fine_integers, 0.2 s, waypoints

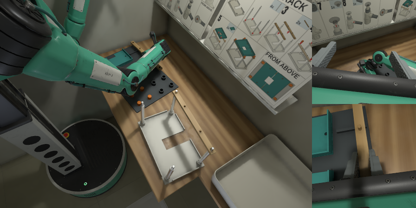R 600 145 843, -6 71 -71, 100 10 1, 21. L 556 156 1233, 75 -45 -48, -54 -84 -6, 110. Base. Camera 137 -609 1610, 34 44 -83, 84 -54 6
59954,14470,84328,-16602,-18343,-6975,2119,55631,15572,123286,23961,-7549,14479,11000,0,0,0

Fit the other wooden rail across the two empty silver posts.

59892,14406,86616,-16580,-18321,-6970,0,55608,15562,123296,23966,-7556,14486,11000,-1,0,-1
